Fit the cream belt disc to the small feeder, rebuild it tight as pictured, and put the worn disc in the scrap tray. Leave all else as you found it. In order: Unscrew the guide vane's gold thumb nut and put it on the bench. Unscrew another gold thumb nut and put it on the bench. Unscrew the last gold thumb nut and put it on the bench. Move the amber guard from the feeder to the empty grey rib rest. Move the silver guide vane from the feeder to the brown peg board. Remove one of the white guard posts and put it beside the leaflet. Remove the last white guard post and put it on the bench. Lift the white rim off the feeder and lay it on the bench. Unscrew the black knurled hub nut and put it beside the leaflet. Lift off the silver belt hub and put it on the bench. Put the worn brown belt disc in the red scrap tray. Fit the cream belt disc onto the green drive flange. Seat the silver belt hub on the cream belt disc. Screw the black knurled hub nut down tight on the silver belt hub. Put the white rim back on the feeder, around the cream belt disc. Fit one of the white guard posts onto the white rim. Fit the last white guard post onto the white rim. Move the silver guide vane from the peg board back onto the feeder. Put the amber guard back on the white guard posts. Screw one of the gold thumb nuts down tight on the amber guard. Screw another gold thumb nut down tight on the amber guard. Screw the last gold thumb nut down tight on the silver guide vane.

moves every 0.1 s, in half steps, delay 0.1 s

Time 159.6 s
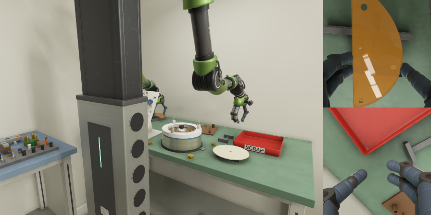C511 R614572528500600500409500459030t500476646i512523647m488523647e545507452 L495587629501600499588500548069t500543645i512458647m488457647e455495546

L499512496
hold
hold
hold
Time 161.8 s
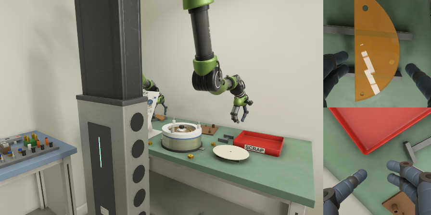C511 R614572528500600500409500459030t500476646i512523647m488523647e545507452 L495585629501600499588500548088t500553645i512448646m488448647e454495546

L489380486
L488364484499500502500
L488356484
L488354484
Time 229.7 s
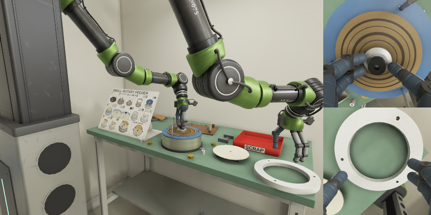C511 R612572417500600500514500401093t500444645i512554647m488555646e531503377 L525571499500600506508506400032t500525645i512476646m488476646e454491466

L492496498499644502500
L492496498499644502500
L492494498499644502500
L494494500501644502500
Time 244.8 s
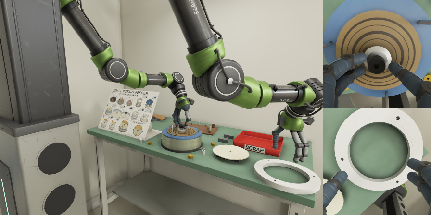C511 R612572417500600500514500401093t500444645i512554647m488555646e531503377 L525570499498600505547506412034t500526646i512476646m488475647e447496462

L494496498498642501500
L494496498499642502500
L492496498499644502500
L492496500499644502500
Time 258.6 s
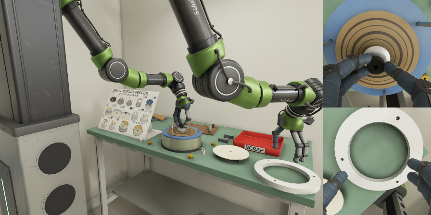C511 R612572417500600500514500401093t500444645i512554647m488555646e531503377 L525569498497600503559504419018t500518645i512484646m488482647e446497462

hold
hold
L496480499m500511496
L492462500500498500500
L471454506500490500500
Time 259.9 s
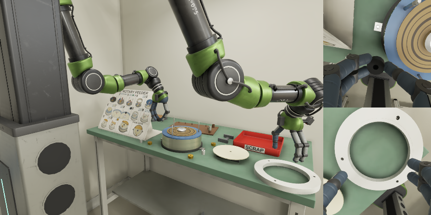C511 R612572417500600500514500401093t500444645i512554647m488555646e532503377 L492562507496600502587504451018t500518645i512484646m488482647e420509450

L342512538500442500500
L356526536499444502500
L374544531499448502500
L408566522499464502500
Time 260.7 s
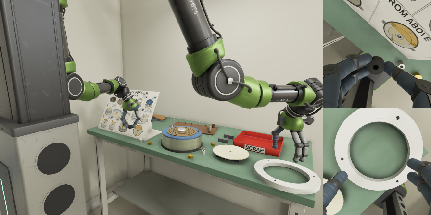C511 R612572417500600500514500401093t500444645i512554647m488555646e532503377 L454577516496600498600504499018t500518645i512484646m488482647e406512437

L498574499
L497556497
L497538497
hold
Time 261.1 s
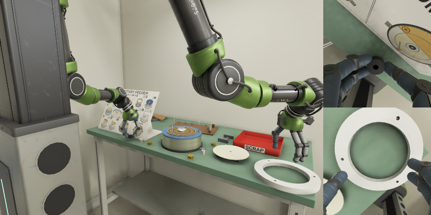C511 R612572417500600500514500401093t500444645i512554647m488555646e532503377 L454590516496600499600504499018t500518645i512484646m488482647e407512439

L498508499
hold
hold
hold
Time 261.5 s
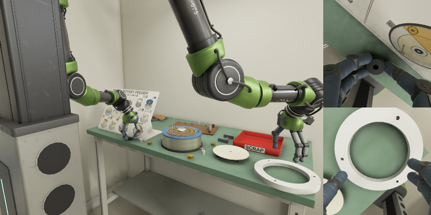C511 R612572417500600500514500401093t500444645i512554647m488555646e532503377 L453593516496600499600504499018t500518645i512484646m488482647e407512440

Lt500490497m500512496
L500500500
Lt500492497i500506498m500510496
Lt500493498i500504499m500509497
L501502498
hold
Li500505499
Lt500491497i500506498m500510496
R493498504500498500500t500504500i500496500m500495500 Lt500493498i500505499m500508498
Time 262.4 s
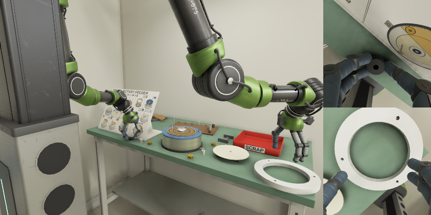C511 R612572417500600500514500401093t500444645i512554647m488555646e532503377 L454593516496600499600504499018t500518646i512484646m488482647e407512440

R469496526500490500500t500512500i500488500m500487500 L498500499t500498499i500501499m500503499
R442492554500482500500t500512500 Lt500501500i500499500m500499500
R413488580500472500500t500512500i500488500m500489500 Lt500502500i500498500m500498500
R394484596498466499500t500512499i500491499m500491499 L496496499t500503500i500496500m500497500
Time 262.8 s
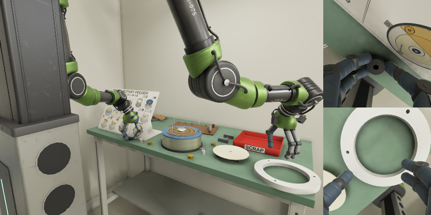C511 R606571422500600500520500402071t500455645i512544647m488544646e529504378 L454593516496600499600504499021t500519646i512483646m488481647e407512440

R383484605498462499500t500503500i500498500m500497500 L496478499t500504500i500495500m500496500
R380484608500460500500t500512498i500490499m500490499 L496456499t500512500i500488500m500489500
R382484609500460500500t500498500i500500501m500500501 L498428501501500498500t500518500i500482501m500483500
R382484607500460500500i500501500 L499410502501500496500
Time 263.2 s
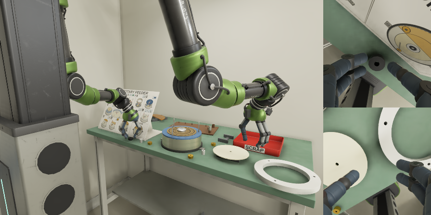C511 R587569440501600499541499409052t500466645i512535646m488535646e520507381 L454589516496600499600504499037t500528646i512474646m488473647e407512439

R382484607500462500500t500494501 L499404502502500492500i500491500
R382484609499462502500m500502500 L499416504500500492500
R382484609499462502500 L498444501t500501500
R382484609500460500500 Li500499500
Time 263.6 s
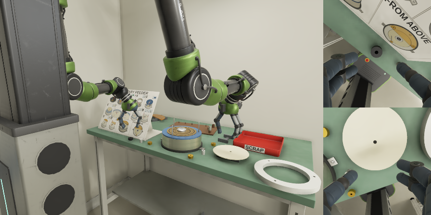C511 R568566458502600498561498420060t500461645i512538646m488538647e515508385 L454574517500600500600500499060t500539646i512463647m488462647e406512436

R382484609502460501500 L500490500
R382484609502460501500 L501498498500500500500
R382482609502462501500
R382484607500460500500
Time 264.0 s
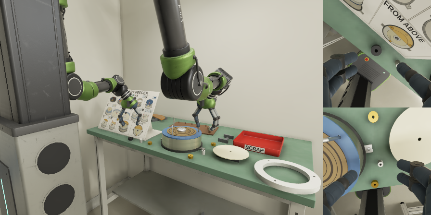C511 R548564477502600499577497437061t500460645i512538646m488538647e512506393 L454572517500600500600500499060t500539646i512462647m488462647e406512436

R385484603500460500500 L499498498
R392488597500460500500
R415508575501472502500
R443526550501484502500
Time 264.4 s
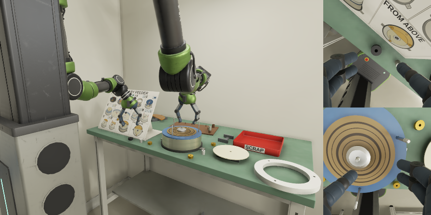C511 R529562494503600499590496456061t500460645i512538646m488538647e510502406 L454572517500600500600500499060t500539646i512462647m488462647e406512436

R472528523
R489516507502498501500
hold
hold
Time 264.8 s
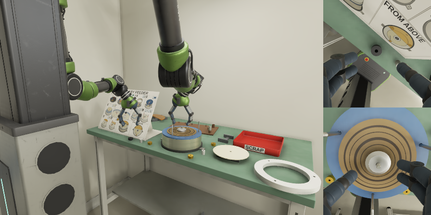C511 R524566499503600499592497460061t500460645i512538646m488538647e509499411 L454572517500600500600500499060t500539646i512462647m488462647e406512436

hold
hold
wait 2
R503498497 L501498498
hold
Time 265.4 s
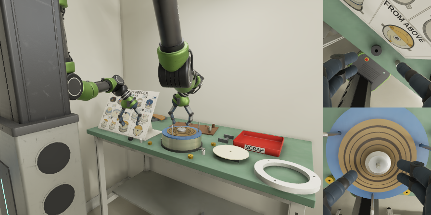C511 R524566499503600499592497460061t500460645i512538646m488538647e509499411 L454572517500600500600500499060t500539646i512462647m488462647e406512436

hold
R501498498 L501498496
hold
hold
hold
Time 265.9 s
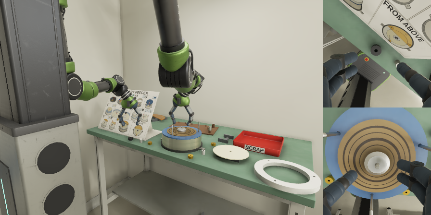C511 R524566499503600499592497460061t500460645i512538646m488538647e509499411 L454572517500600500600500499060t500539646i512462647m488462647e406512436

R501516498
R501532498
R501546498500498500500
R501546498
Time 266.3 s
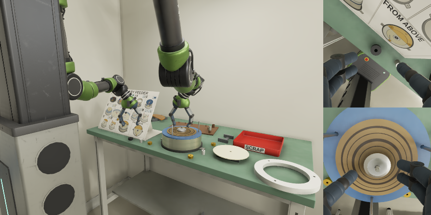C511 R525569499503600499592497460061t500460645i512538646m488538647e510499412 L454572517500600500600500499060t500539646i512462647m488462647e406512436

R501532498
R501516498500500500500
hold
hold
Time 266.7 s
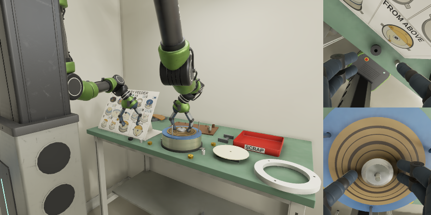C511 R525574499502600499592497461061t500460645i512538646m488538647e510497414 L454572517500600500600500499060t500539646i512462647m488462647e406512436

hold
hold
Rt500505500i500495500m500495500
hold
Rt500505500i500495500m500495500
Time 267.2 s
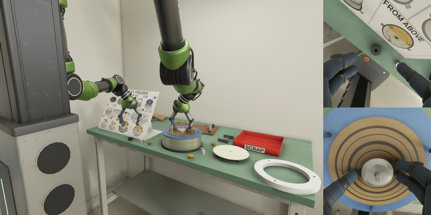C511 R525574499502600499592498461057t500462645i512536646m488536647e510497414 L454572517500600500600500499060t500539646i512462647m488462647e406512436

Rt500505500i500495500m500495500
Rt500505500i500495500m500495500
Rt500505500i500495500m500495500
Rt500505500i500495500m500495500
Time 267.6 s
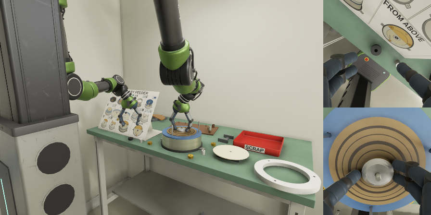C511 R525574499502600499592498461047t500466645i512531647m488531647e510497414 L454572517500600500600500499060t500539646i512462647m488462647e406512436

Rt500505500i500495500m500499500
Rt500505500i500501500
Rt500503499i500498499m500496499
Rt500507498i500494498m500493498
Rt500510498i500491498m500490498
R499490496m500491498
R499472496t500509498
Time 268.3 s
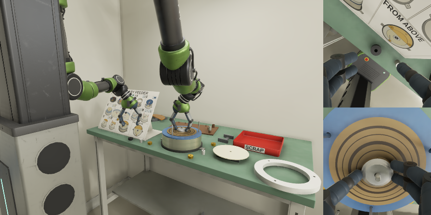C511 R525575499502600499592498461042t500469645i512528646m488529646e510497414 L454572517500600500600500499060t500539646i512462647m488462647e406512436

R499452498
R499440498
R504442487500502500500 L499498498
R514454467500506500500
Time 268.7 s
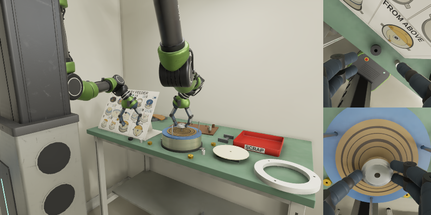C511 R525567499502600499592497461042t500469645i512528646m488529646e510499412 L454572517500600500600500499060t500539646i512462647m488462647e406512436

R530478436500512500500
R544506402500520500500
R554528376500524500500
R559538365500528500500
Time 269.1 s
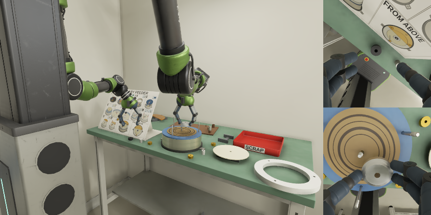C511 R530564488502600499589497454042t500469645i512528646m488529646e509503404 L454572517500600500600500499060t500539646i512462647m488462647e406512436

R560542361498528499500
R560542361498528499500
R559548367498526499500
R554554374500526500500
